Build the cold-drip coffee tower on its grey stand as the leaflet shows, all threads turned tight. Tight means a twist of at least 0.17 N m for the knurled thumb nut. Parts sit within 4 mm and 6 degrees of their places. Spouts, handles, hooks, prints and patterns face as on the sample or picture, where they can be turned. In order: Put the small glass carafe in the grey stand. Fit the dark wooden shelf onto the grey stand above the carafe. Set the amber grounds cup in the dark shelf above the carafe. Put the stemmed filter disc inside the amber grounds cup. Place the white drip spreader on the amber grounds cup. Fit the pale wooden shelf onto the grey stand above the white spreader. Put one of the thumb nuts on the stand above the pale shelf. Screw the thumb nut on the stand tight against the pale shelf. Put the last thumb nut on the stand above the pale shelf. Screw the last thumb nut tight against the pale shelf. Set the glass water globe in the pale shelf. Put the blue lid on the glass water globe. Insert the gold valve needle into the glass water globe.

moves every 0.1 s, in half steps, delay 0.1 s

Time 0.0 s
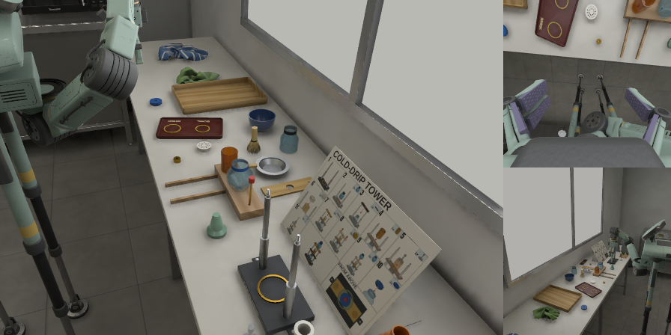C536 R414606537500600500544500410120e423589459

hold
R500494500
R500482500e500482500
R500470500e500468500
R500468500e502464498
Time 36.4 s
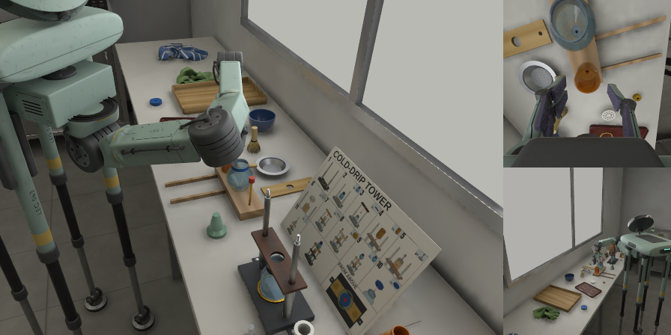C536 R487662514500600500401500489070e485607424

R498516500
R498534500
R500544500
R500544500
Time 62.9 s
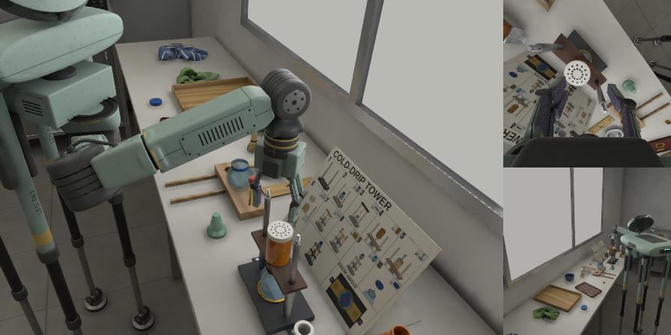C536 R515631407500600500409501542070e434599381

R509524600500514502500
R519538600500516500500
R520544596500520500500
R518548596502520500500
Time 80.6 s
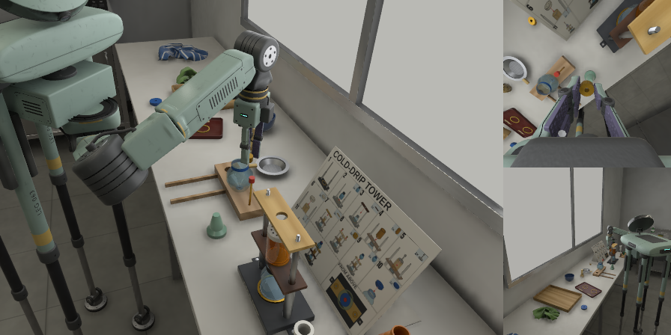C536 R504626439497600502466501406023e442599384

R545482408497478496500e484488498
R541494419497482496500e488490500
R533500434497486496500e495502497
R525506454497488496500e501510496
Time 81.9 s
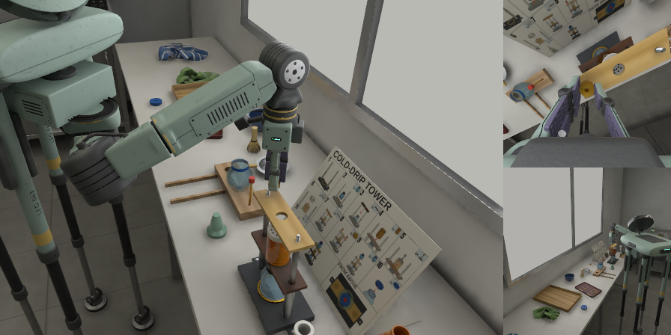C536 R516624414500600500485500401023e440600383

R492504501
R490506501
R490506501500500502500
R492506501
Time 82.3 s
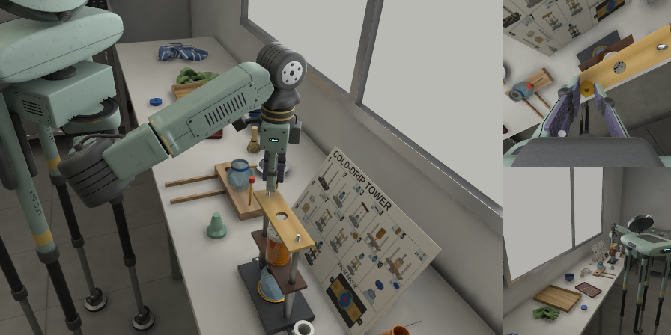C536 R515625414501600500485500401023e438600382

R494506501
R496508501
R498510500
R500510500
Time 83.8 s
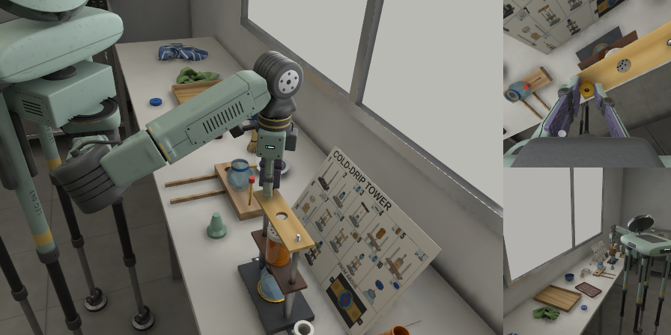C536 R513629414500600500485500401023e437603380

R496500503500590500500
R496500503498614500500
R496500503500616500500
R498500502500618500500
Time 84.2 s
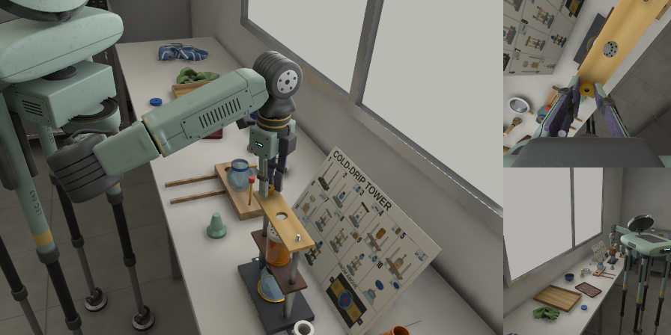C536 R513629415500600500431500428023e435598381

R498500502500616502500e487474510
R498500502500614502500e495488505
R498500502500616500500e500498500
R498500502500616500500e502502500
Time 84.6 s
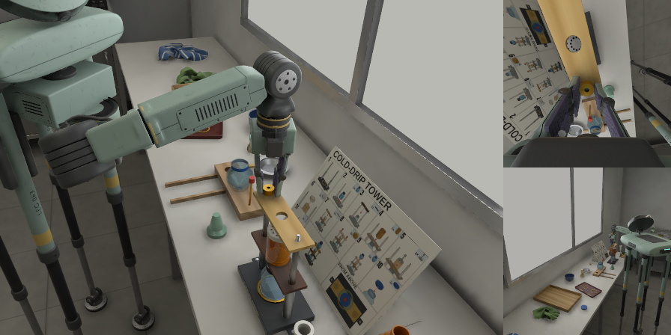C536 R513629415500600500401500513023e432593383

R498500502500614502500e500498502
R498500502500616500500e500498502
R498500502500614500500e498496502
R498500502502614500500e502502500
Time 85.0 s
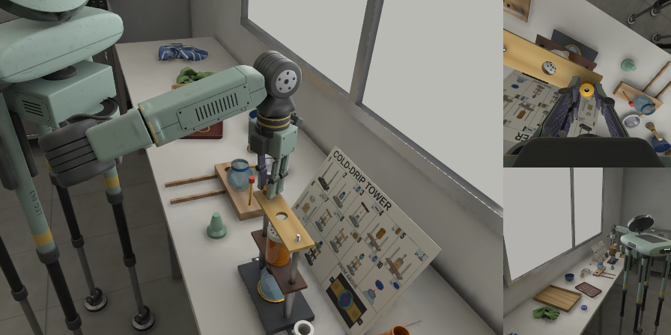C536 R513629415500600500442500582023e432592384

R498500502500614500500e500500500
R498500500500618502500e502502500
R498500500500616502500e504504497
R498500500500614500500e500500500
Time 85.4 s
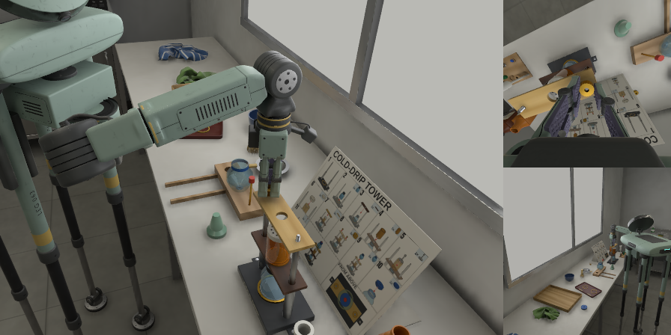C536 R513629415500600500510500599023e432592384

R498500500500616500500e502504498
R498500500500614500500e498496502
R498500500500614500500e500500500
R498500500500616500500e498498500
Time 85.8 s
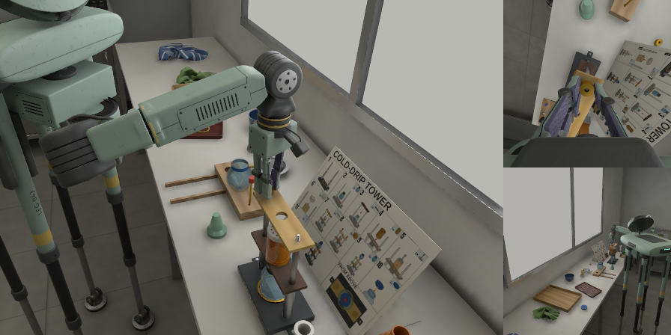C536 R514629415500600500580500560023e432592384

R498500500502618500500e500502498
R498500500502616500500e500504498
R498500500500614500500e498500500
R498500500500616500500
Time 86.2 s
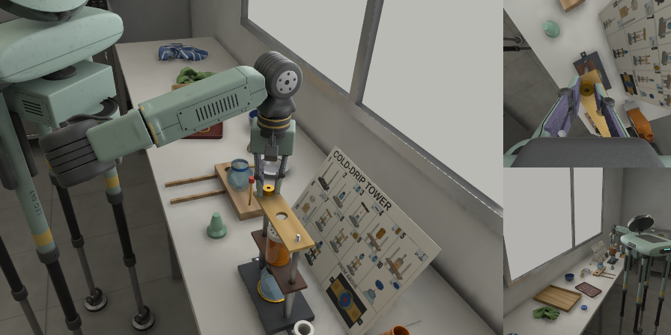C536 R514629415500600500598500481023e432592384

R498500500500606500510
R498500500500570500500
hold
R500500500500504500500
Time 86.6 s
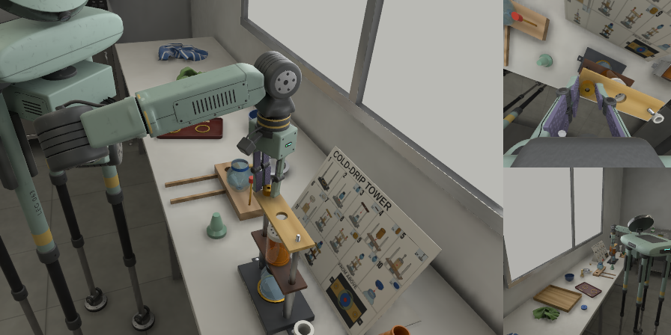C536 R513629415500600500569500428033e429587386

R500500500500492500500
R500500500500454500500
R500500500500412500500e519540481
R500500500500388500500
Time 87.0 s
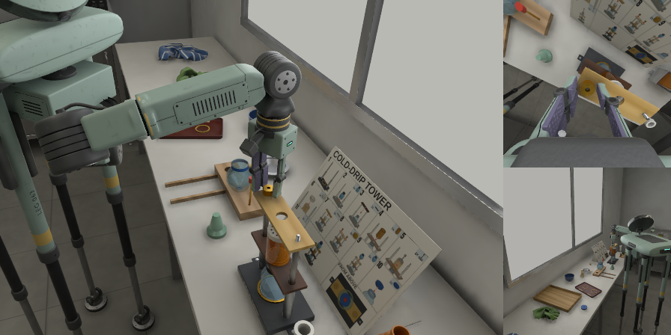C536 R513629415500600500583500444033e430588386

R500500500500384500500
R500500502500384500500
R502500502500384500500
R500502500500386500500e515524494
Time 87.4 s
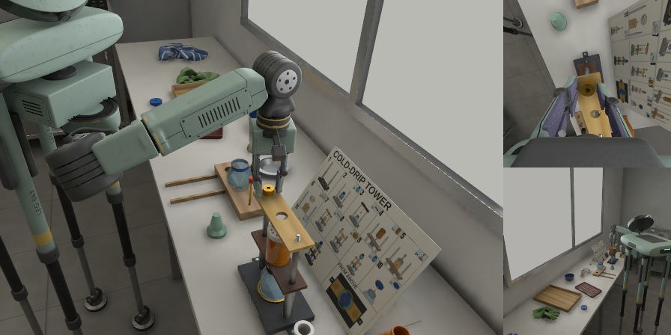C536 R513629415500600500597500523033e434598382

R500500500500382500500e508514497
R500500500498386500500e502498502
R500500500498384500500e500500500
R498500500500384500500e498498500
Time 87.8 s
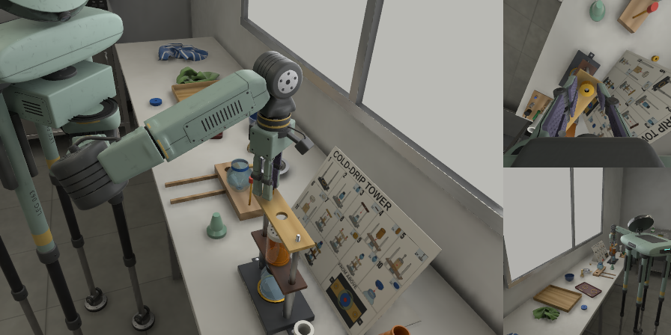C536 R513629415500600500549500587033e436601381

R498500500500384500500e500504498
R500500500500386500500e500500500
R500500502500386500500e502502500
R500500500500384500500e498500500
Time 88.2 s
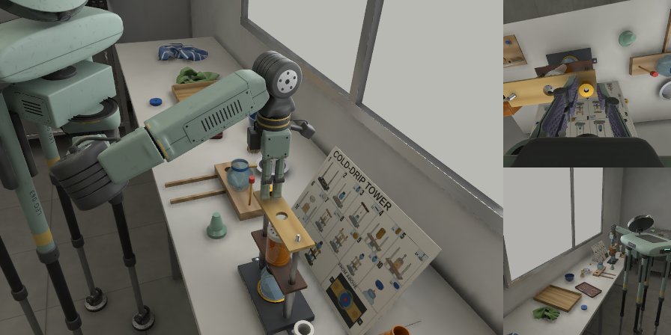C536 R513629415500600500468500595033e436601381

R498500498500386500500e500504498
R498500498500386500500e496492501
R500500500500384500500e500500500
R500500500500384500500e498494502
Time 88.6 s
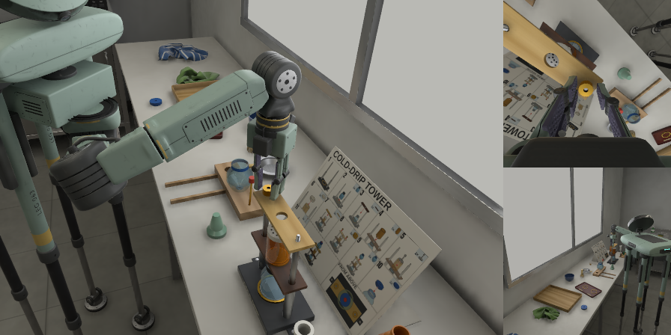C536 R513629415500600500409500541033e436601381

R500500500500384500500e504506499
R500500498500386500500e498496500
R500500500500384500500e504504499
R500500500500382500500e498498500
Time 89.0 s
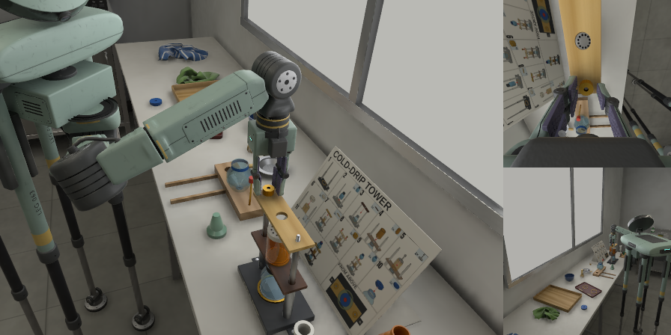C536 R513629415500600500408500461033e436601381

R502500500500382500500e504506499
R500500498500384500500e498498500
R500500500500386500500e504504499
R500500500500384500500
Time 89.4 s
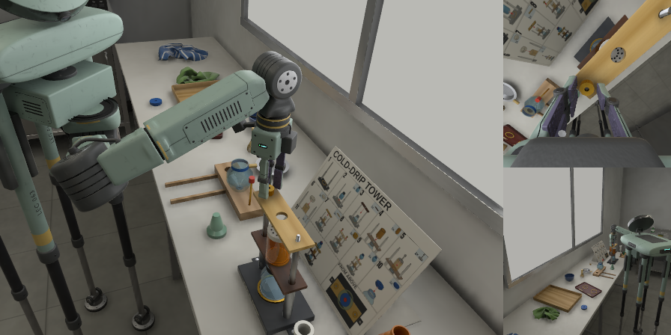C536 R513629415500600500467500405033e436602381

R502500500500390500500
R502502500500430500500
hold
R498500500498496500500
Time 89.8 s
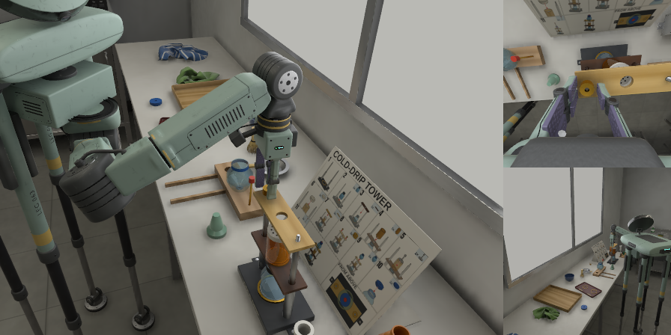C536 R513629415500600500529500404033e439606380

R500500500500500500485
R500500500
hold
hold
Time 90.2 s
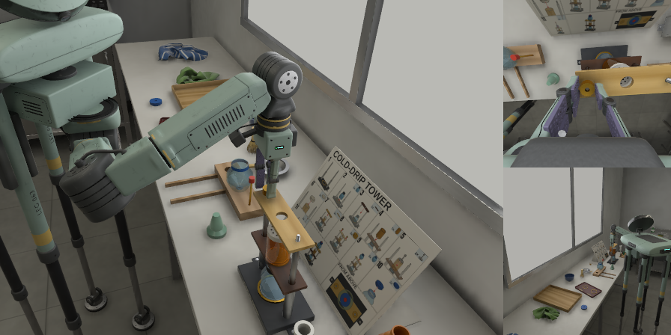C536 R513629414500600500529500404024e439606380

hold
hold
R500500500500500500494
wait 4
R498500502500546500500
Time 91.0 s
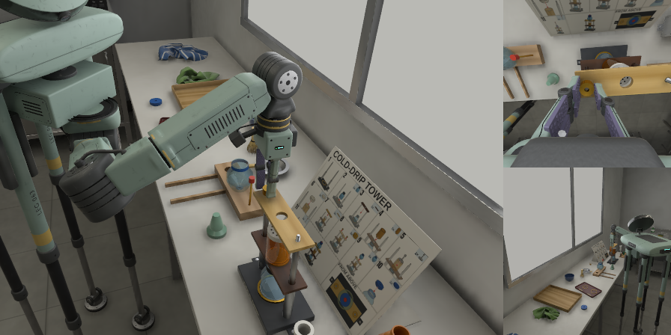C536 R513629414500600500529500404023e439606380

R498500502500592500500e483466507
R498498500500612500500
R498498500500616500500
R498498500500616500500
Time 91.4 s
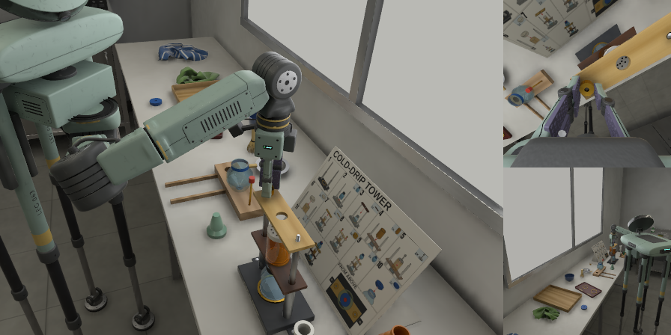C536 R513629415500600500459500409023e435599381

R498498500500616500500e478454515
R498498500500618502500
R498500500500618500500e491478509
R498500500500618500500e500502500
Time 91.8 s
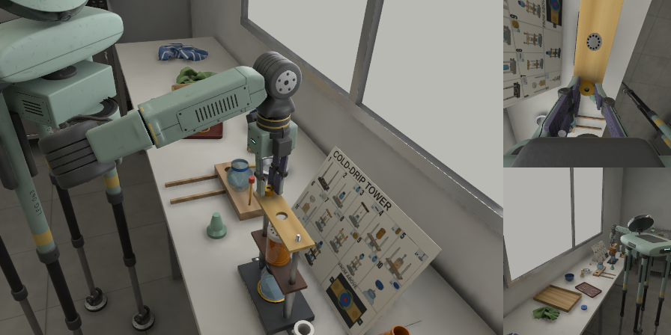C536 R513629415500600500409500459023e432593383

R498500500500616500500e502502500
R498500500500616500500e504504497
R498500500500616502500e502500500
R498498500500614500500e502502500
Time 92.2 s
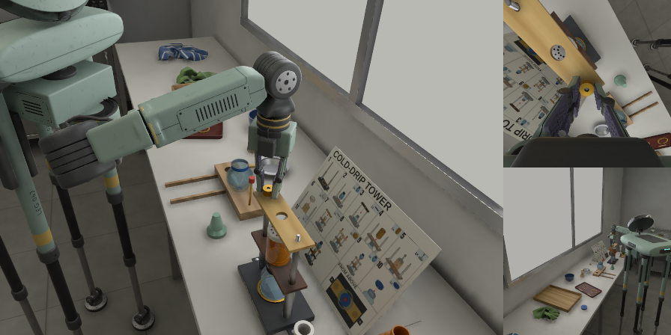C536 R513629415500600500413500549023e432593383

R498498500500616500500e496496503
R498498500500616500500e498498500
R496498501500616500500e500500500
R496500501500614502500e500498500
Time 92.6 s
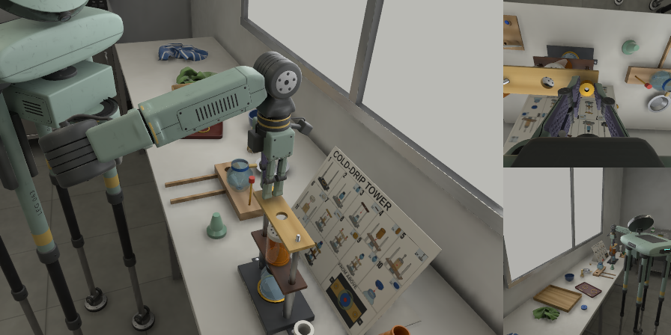C536 R514629415501600500467501594023e432592384

R496500501500616502500e502504500
R496500501500614502500e500502500
R496500501502614500500e502504498
R496500501502616500500e496496501
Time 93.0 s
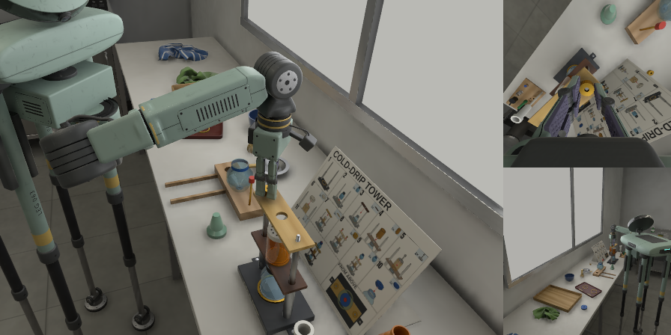C536 R514629415500600500547500588023e432593384

R496500501502616502500e500498500
R496500501502616502500e502502500
R496500501500616502500e500500500
R496500503500616502500e504504499
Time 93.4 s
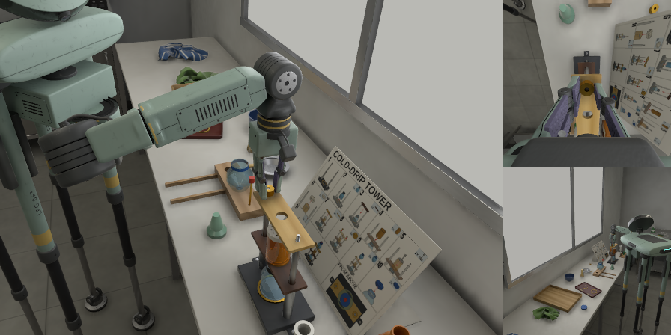C536 R514629414500600500597500524023e432592384

R498500502500616500500e498494502
R498500502500616500500e496492503
R498500500500606500510e496492503
R498500500500568500500
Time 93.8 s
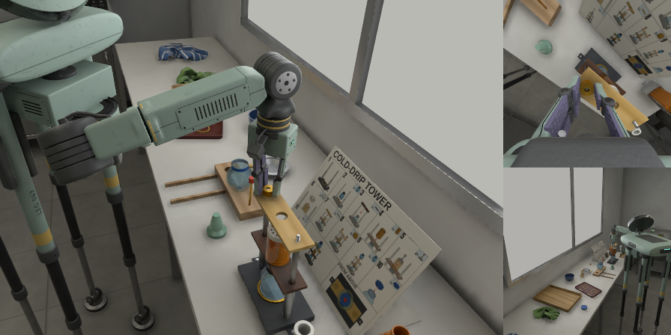C536 R513629414500600500583500445024e431591384

R498498500
hold
R500500500502492500500
R502500500502454500500
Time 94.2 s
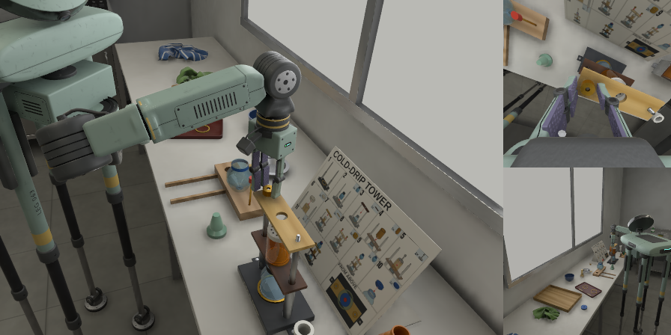C536 R513629415500600500571500429033e431590384

R502500500500412500500
R500500500498390500500e524546484
R500502502500384500500
R500502502500384500500
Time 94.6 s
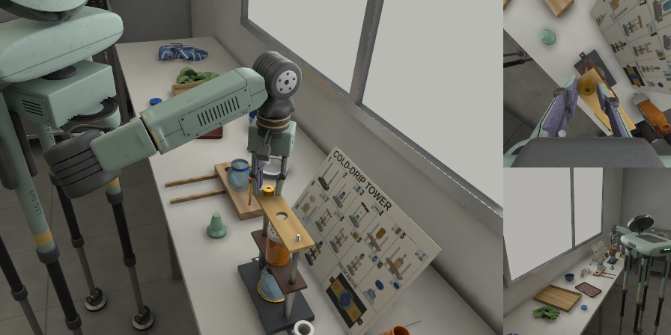C536 R513629415500600500599500484033e434596382

R500500500500384500500e510510499
R500500502498384500500
R500500500498384500500e500496502
R500502500500384500500e502504500
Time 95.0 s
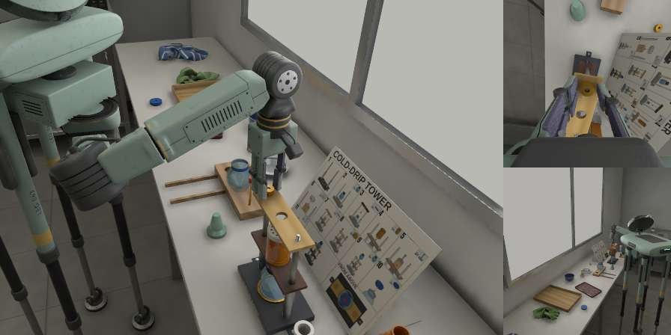C536 R513629415500600500578500562033e436601381

R498500498500386500500e496494501
R498500500500386500500
R500498500500386500500e498496500
R500500502500384500500e502502500
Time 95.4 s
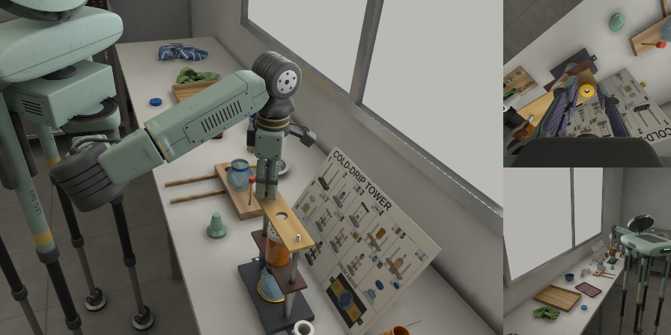C536 R513629415500600500507500600033e436602380

R500500500500384500500e496494503
R498500500500384500500e498498500
R500500498500384500500e494494501
R500500500500384500500e500500500
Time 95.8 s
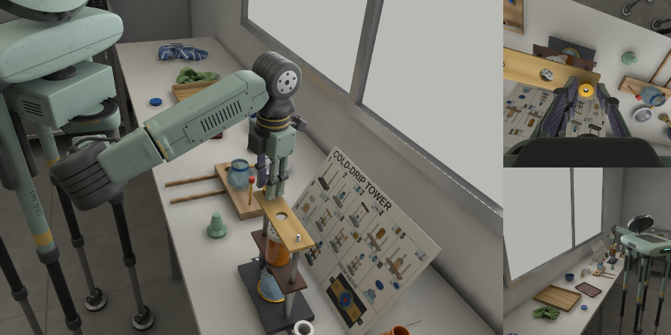C536 R513629415500600500431500573033e436601381

R500500500500384500500e498498500
R500500500500386500500e502502500
R500500498500384500500e500498500
R500500500500384500500e502504500
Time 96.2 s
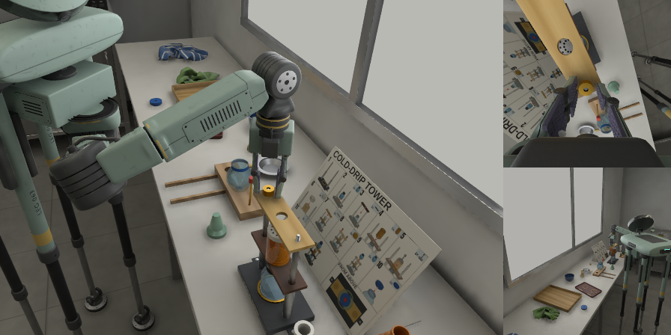C536 R513629415500600500400500499033e436601381

R500500500500384500500e500498500
R500500500500382500500e502504500
R500500498500384500500e500498500
R500500498500384500500e502504500
